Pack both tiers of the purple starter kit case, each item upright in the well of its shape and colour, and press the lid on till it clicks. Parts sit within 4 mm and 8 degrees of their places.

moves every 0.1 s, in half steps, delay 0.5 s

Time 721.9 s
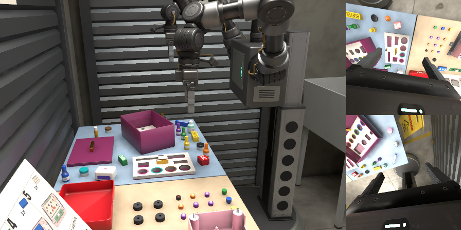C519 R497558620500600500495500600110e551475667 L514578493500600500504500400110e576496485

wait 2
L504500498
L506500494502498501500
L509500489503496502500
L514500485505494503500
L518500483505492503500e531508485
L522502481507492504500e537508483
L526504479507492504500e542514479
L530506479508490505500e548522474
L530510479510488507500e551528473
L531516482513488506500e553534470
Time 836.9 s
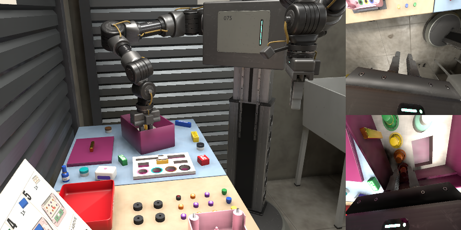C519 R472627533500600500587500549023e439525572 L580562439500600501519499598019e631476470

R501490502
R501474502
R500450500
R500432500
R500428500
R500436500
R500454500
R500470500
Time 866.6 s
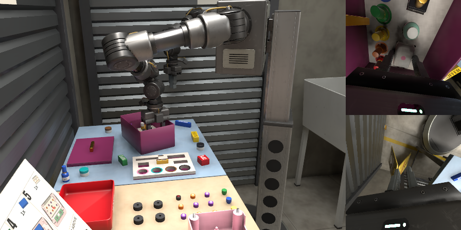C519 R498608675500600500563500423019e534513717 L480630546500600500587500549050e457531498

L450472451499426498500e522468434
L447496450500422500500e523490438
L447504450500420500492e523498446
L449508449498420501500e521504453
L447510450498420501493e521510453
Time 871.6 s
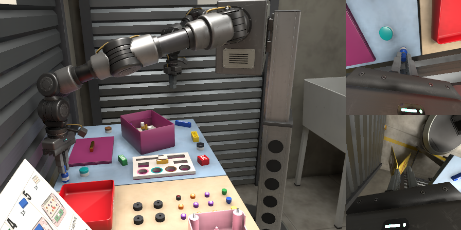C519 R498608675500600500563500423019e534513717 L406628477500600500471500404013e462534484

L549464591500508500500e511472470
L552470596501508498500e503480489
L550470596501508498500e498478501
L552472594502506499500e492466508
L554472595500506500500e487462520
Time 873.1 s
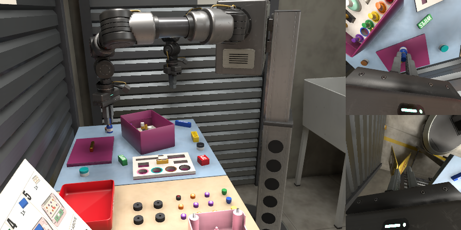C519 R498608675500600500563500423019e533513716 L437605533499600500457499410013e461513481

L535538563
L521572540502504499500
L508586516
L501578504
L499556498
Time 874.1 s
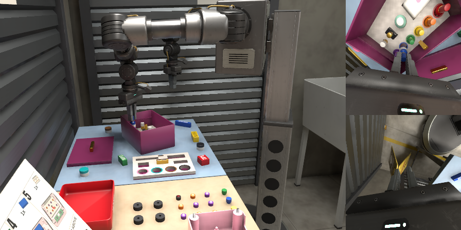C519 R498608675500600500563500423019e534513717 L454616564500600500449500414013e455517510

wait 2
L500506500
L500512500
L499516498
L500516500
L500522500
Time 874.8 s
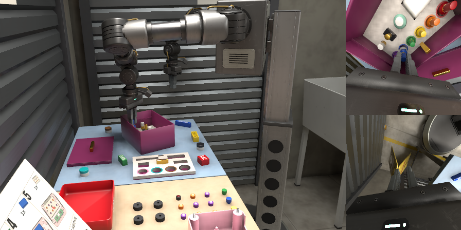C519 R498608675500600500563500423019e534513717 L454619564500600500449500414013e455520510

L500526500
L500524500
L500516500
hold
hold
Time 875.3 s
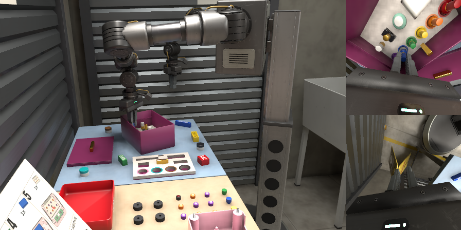C519 R498608675500600500563500423019e534513717 L454623563500600500449500414013e455522511

hold
L500500500500500500510
L500500500500500500506
hold
hold
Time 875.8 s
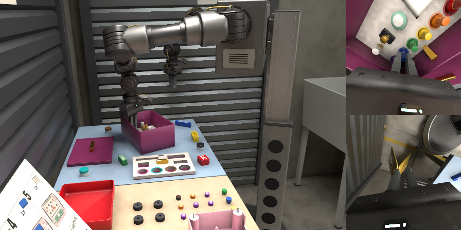C519 R498608675500600500563500423019e534513717 L454627564500600500449500414013e455526511

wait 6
L502486499
L501466498
L501438498500502500500
L504422493500508500500
L514434474498528501500
L525458454498550501500
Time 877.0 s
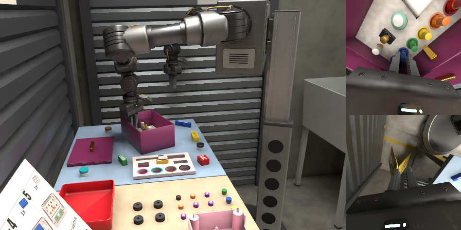C519 R498608675500600500563500423019e534513717 L454627564500600500449500414019e455526511

L535480437499568498500
L539490428499578498500e511482431
L542496423500582500500e515484432
L542496425500584500504e518484433
L542496425499584498500
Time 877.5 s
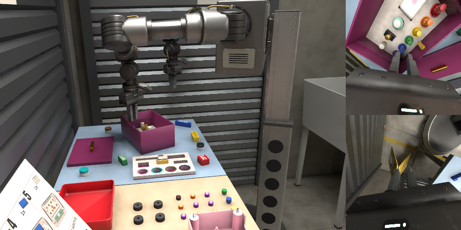C519 R498608675500600500563500423019e534513717 L455613561499600500442500418019e455517507

L542498425499582498500
L542498425500582500500
L542498423500582500500
L540496423498584501500
L540496425498582501500e541500427
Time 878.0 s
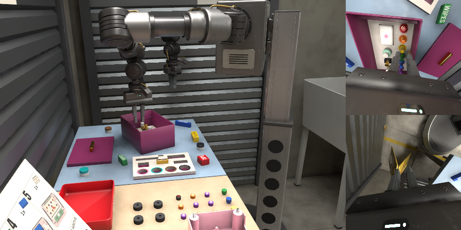C519 R498607675500600500563500423019e534513717 L465610544499600500404499472019e458512491

L542496425500584500500e548502423
L542498425499582498500e554504422
L542506425500582500500
L541518427500580500500
L534536439500568500500
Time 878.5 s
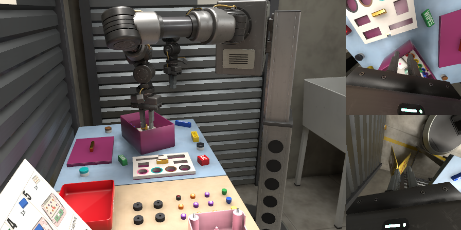C519 R498608675500600500563500423019e534513717 L475609524500600500410500543023e466512471

L525550452498552501500
L513548472498532501500
L505534488
L500518500
L501506502500500500500
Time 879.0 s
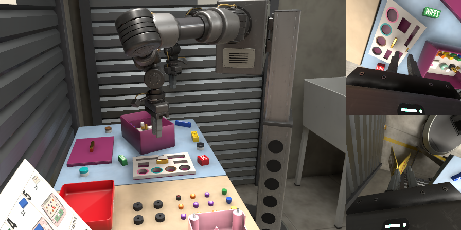C519 R498608675500600500563500423019e533513716 L485610507500600500454499589023e481515450

hold
hold
hold
L500510500
L500522500
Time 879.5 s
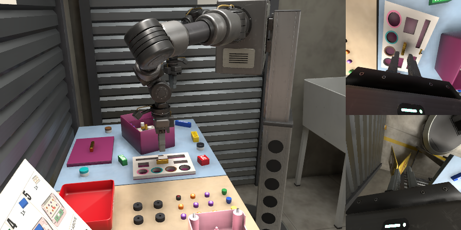C519 R498608675500600500563500423019e533513716 L489620498500600500485500599023e487521445

L501538502
L499546502e495530505
L498546501e502536501
L500540500
L500526500
L501516502500502500477
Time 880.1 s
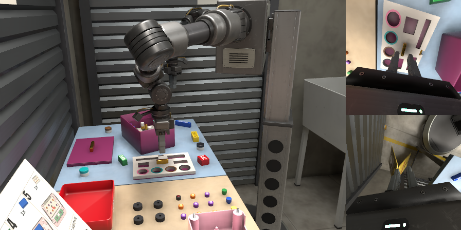C519 R498608675500600500563500423019e533513716 L489621499500600500485500599023e486522446

L500508500
L500506500
L500502500
hold
hold
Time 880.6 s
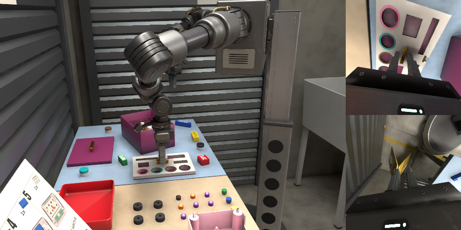C519 R498607675500600500563500423019e534513717 L489632499500600500485500599023e486529447

L502484499
L500466500
L499434502500498500500
L498408507500492500500
L492392519500478500500
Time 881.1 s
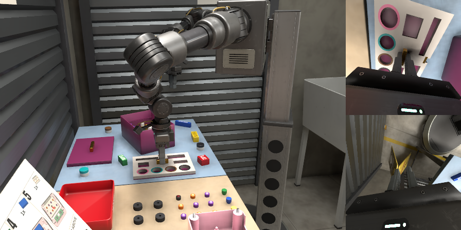C519 R498608675500600500563500423019e534513717 L489634499500600499486501599009e485530448

L485394531500462500500
L475416546500442500500e455446541
L468442560500426500500e440444563
L463468565499418498500e434452577
L464484567499416498500
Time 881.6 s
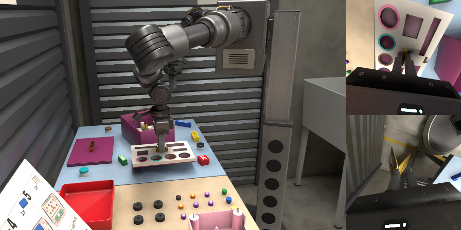C519 R498608675500600500563500423019e534513717 L488619500500600500482500598009e487524445

L463494565500416500500
L465494565501416502500
L467496564500418500500
L465494565500418500500e464486567
L466494567500416500500e467484564
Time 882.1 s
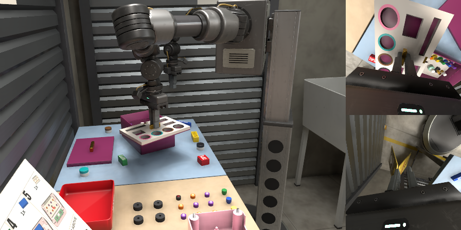C519 R498608675500600500563500423019e533513716 L481603513500600500431500572009e476511456

L465496565501418502500e472488565
L470500560501424502500
L474504550502436501500
L482510534502454499500
L489512520500474500500
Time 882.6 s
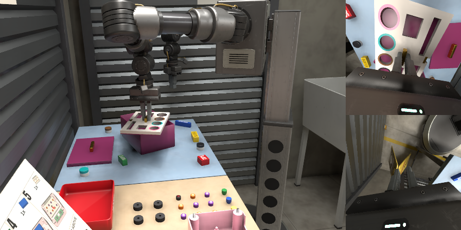C519 R498608675500600500563500423019e533513716 L472602529500600500400500507009e465508474

L496508507500488500500
hold
hold
hold
hold
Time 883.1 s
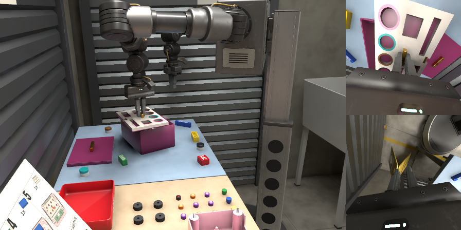C519 R498608675500600500563500423019e533513716 L466603542500600500411500454009e459507487

L504498514496500499500
L508498529494500500500
L513498548491500498500
L518498559489500499500
L516498554489500499500e488494588
L511502541494500500500e493486568
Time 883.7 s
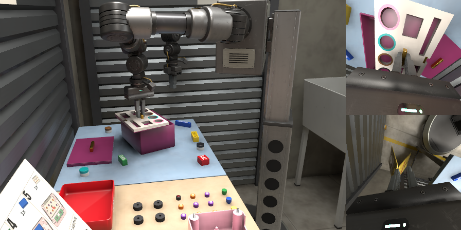C519 R498608675500600500563500423019e533513716 L466604543500600500413500451009e459508488

L508508521e499490542
L504510507500500500500e498498517
L504510501e499506504
L505502503e501506504
L503504503499500498500e501508504
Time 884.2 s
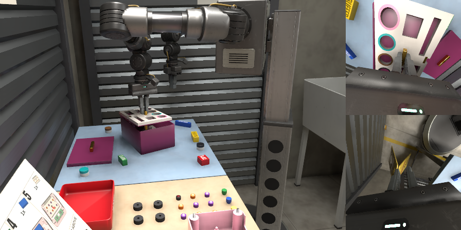C519 R498608675500600500563500423019e534513717 L469604554501600492413497451009e455508507

L499506504501500498500e499504496
L495510503503500495500e500510494
L496516501503500495500e500518494
L496520501503500497500e500520494
L498522501506498500500e499516490
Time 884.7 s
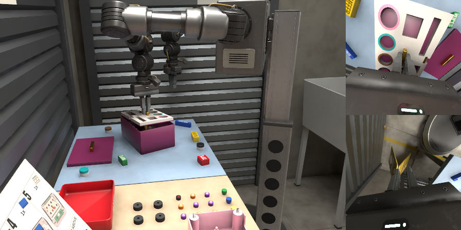C519 R498608675500600500563500423019e534513717 L470606557501600491413497451009e455507512

L501528502507498504500
L500528500508500506500
L502530499508500506500
L501520498507500504500
L501510498505500503500
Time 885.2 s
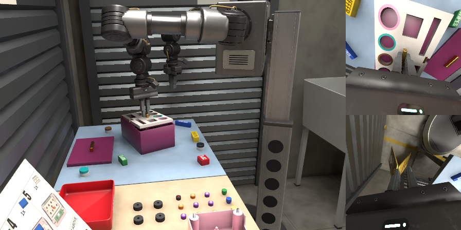C519 R498607675500600500563500423019e534513717 L470609557505600493413501451009e455511511

hold
hold
L501500502
hold
hold
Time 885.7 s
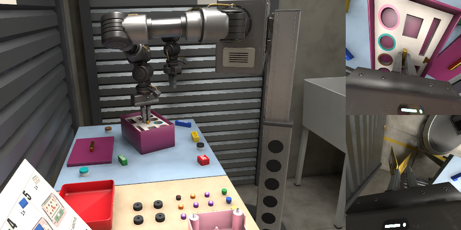C519 R498608675500600500563500423019e533512716 L470616557501600499413500451009e455516507

hold
L500500500502500499510
L500500500502500499505
hold
hold
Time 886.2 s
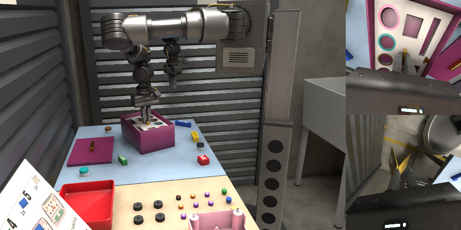C519 R498608675500600500563500423019e533512716 L470616557500600500413500451009e455517507

hold
hold
L502486499
L499472498
L495450487
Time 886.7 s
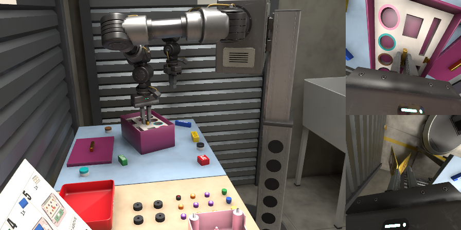C519 R498608675500600500563500423019e533512716 L470616557501600500413501451014e455517506

L488438470
L478454442
L470482417
L463508400e528496402
L461518399
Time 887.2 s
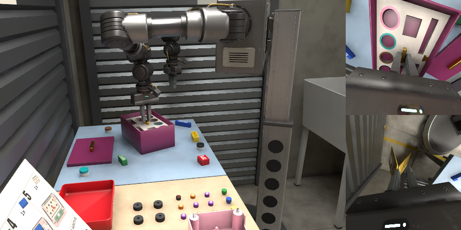C519 R498608675500600500563500423019e533512716 L470613557501600501413501451014e455515506

L461524401498500501500
L464524402
L464528402
L464530404499498502519e538510432
L470536419
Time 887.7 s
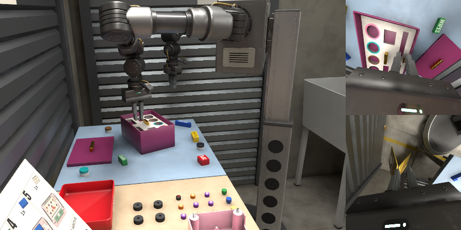C519 R498608675500600500563500423019e533512716 L462606539501600501413501451014e459508487

L477536438
L486534462500500500500
L492524484
hold
L500504500
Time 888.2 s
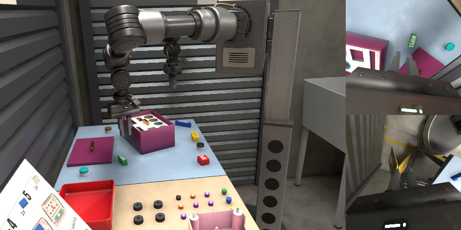C519 R498607675500600500563500423019e533512716 L453613514500600500413500450025e469512466

hold
hold
hold
L500510500
L502522499
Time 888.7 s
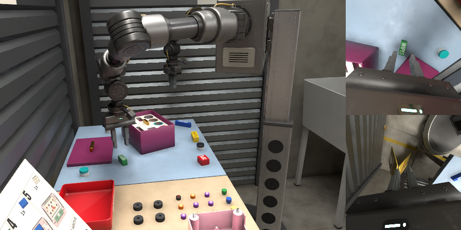C519 R498608675500600500563500423019e533512716 L450620507500600500413500450033e472515462

L502540499e498536507
L502552501e500546506
L502554501e498540509
L500544500e495524512
L500530500e496518509
L500518500500500500496
L502508501
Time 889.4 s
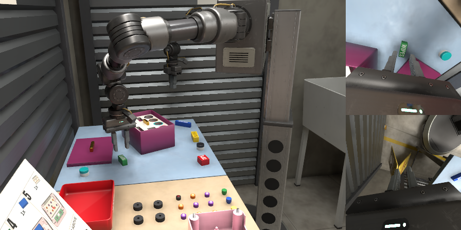C519 R498608675500600500563500423019e533512716 L450624507500600500413500450033e471519462

L502504499
L500502500
L500500500500500500496
hold
L500500500500500500496
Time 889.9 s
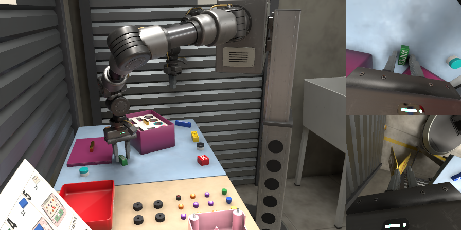C519 R498607675500600500563500423019e533512716 L450634507500600500413500450033e471525465

L500500500
L500500500500500500496
hold
L500500500500500500496
hold
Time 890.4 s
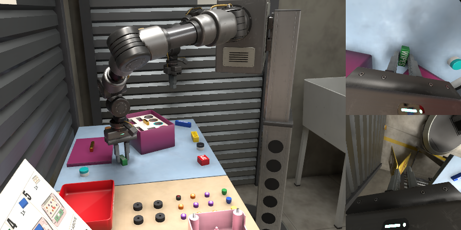C519 R498608675500600500563500423019e533512716 L451635507500600500413500450025e471526465

L500492500
L500480500
L501458504
L503432510
L505416526501500502500
L507412544499502504500e488450511
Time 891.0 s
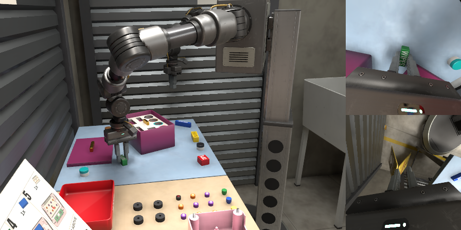C519 R498608675500600500563500423019e533512716 L451635507500600500413500450019e471526465

L510420563499502504500
L511434582497500505500
L512452594497500505500
L514468602500500506500
L515478604500500508500e458486594
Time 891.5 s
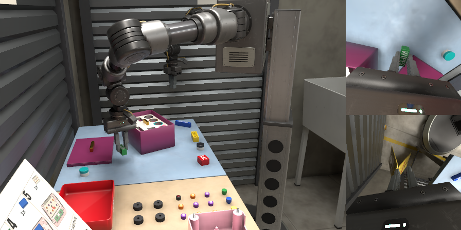C519 R498608675500600500563500423019e533512716 L451622510499600500413500450019e471519462

L517480605500500508500e461482603
L516480607500500508500
L518482607500500506500e473476619
L517490605500500506500e481472625
L515500604500500508500e489484625
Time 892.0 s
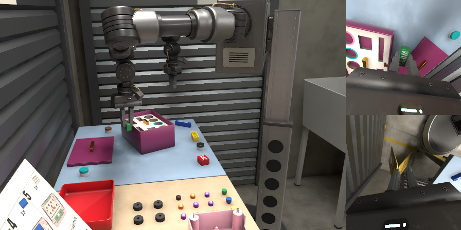C519 R498608675500600500563500423019e533512716 L454608527495600499413495451019e463511477

L513518590500500508500e495510607
L510538568e499530581
L506544540501502502500
L502538516
L501520502501500502500
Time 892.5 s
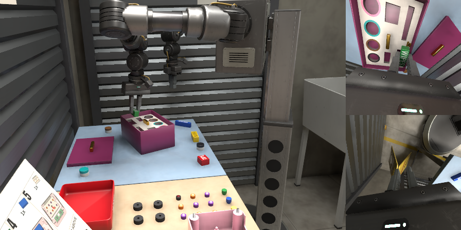C519 R498608675500600500563500423019e533512716 L458603557487599498414488451019e455506506

hold
L502502499
hold
hold
hold
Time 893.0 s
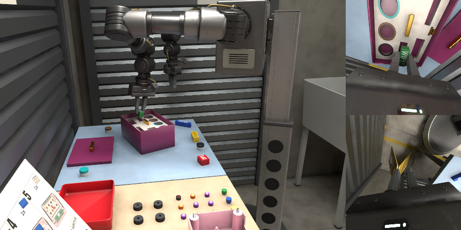C519 R498608675500600500563500423019e534513717 L461610572484599498414485451019e455511524

L500508500499500498500
L502514499499498498500
L502514499
L502508499
L506502498
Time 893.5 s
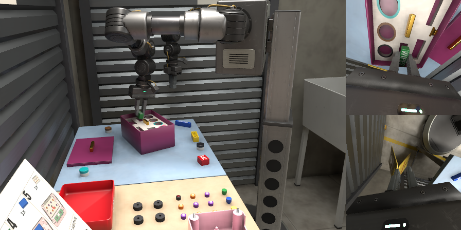C519 R498608675500600500563500423019e534513717 L461612572483599498414484451019e455513525

L508502498499500498500
L506502498500500494500
L500504500502500485500
L496508501503500479500
L494510500504500474500
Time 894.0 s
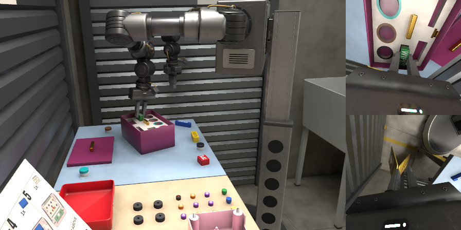C519 R498608675500600500563500423019e534513717 L461614572484599498415485450019e455515525

L496508499504500482500
L498504499
hold
hold
hold
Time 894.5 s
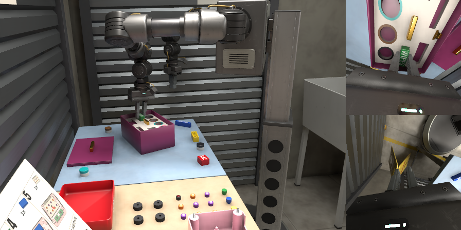C519 R498608675500600500563500423019e534513717 L462615572493600498414493450019e455516522

L500502500
hold
L500500500500500500510
L500498500500500500505
hold
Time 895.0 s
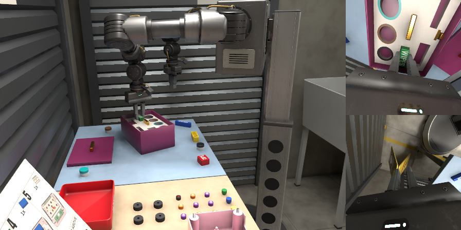C519 R498608675500600500563500423019e534513717 L461617572501600500413501450019e455517519

hold
hold
hold
hold
hold
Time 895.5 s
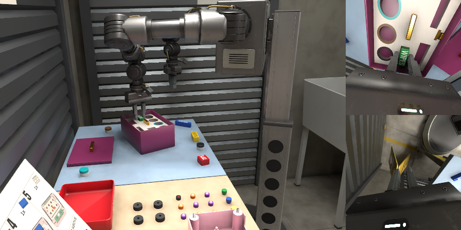C519 R498608675500600500563500423019e534513717 L461617572501600500413501450029e455517519

L502488501
L502472506500502500500
L502454524500506500500
L504450548498512501500
L508468578500520500500e507472575
L509494599500524500521
L509520605500526500500
L509534603500526500500
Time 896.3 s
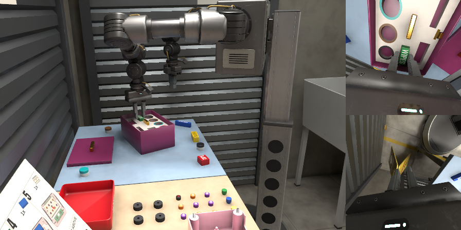C519 R498608675500600500563500423019e534513717 L461614572501600500413501450024e455516519

L507544581501520502500
L507546558501514502500
L504540532502508501500
L502530514
L499516502
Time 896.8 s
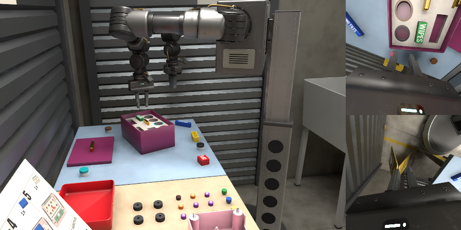C519 R498608675500600500563500423019e534513717 L463608589501600500407500464029e457512538

L500506500500500500500
hold
hold
hold
L499498498
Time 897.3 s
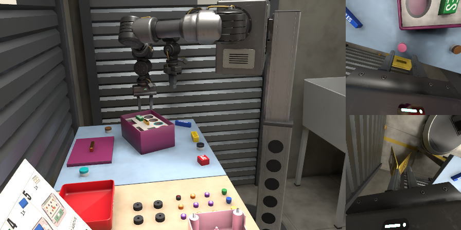C519 R498608675500600500563500423019e534513717 L464619605500600500403500477045e462520552

hold
hold
hold
L502512499
L502524499e503510505
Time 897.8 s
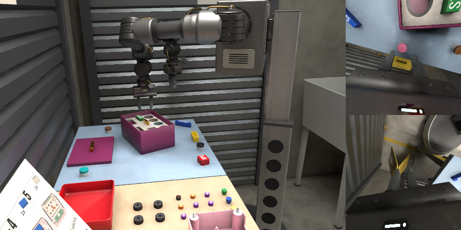C519 R498608675500600500563500423019e534513717 L464620606500600500403500477045e462521552

L504544499
L504554499
L504554499
L502544499
L502530499
L500518500500500500492
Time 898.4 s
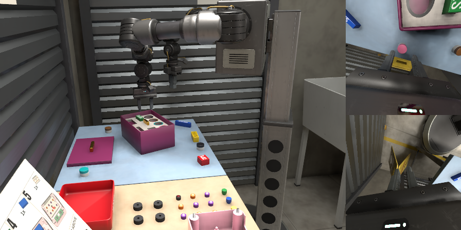C519 R498608675500600500563500423019e534513717 L465622605500600500403500477045e462522553

L500510500
L500506500
L500502500501500502492
hold
L500498500500500500492
